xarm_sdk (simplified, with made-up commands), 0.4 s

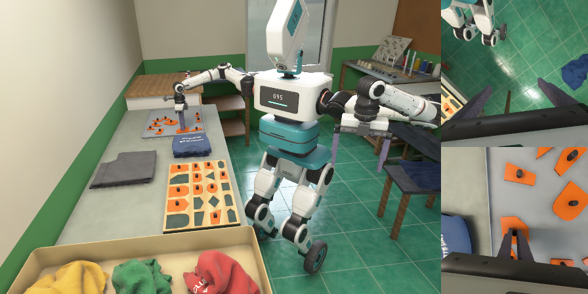R 194 -662 804, 0 0 -100, -74 -68 0, 13. L 320 430 1015, 0 0 -100, -35 94 0, 128. Base. Camera 1216 702 1529, -62 -63 -46, -70 72 -4
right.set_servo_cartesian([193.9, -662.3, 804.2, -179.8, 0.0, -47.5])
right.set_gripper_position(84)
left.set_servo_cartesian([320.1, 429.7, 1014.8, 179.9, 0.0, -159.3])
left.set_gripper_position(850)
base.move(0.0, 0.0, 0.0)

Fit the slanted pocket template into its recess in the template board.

right.set_servo_cartesian([198.0, -656.6, 838.1, -179.8, -0.1, -47.5])
right.set_gripper_position(43)
